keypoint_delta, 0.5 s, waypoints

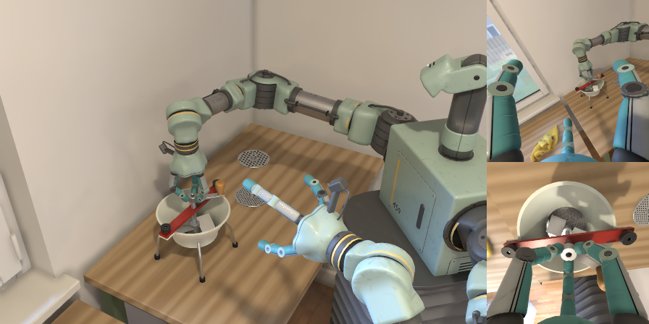R -144 847 1093, 2 100 2, 94 -3 35, 19, tips 0 -16 145, 15 10 146, -15 10 145. L 51 574 713, -61 7 79, 77 -17 61, 142, tips 0 82 147, 71 -41 147, -71 -41 147. Base. Camera 1050, -1 56 83, 100 1 0

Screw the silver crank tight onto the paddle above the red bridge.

R500504507522500522482501459t500522487i469482476m530484477 L500500500499500500499501500 B500500500
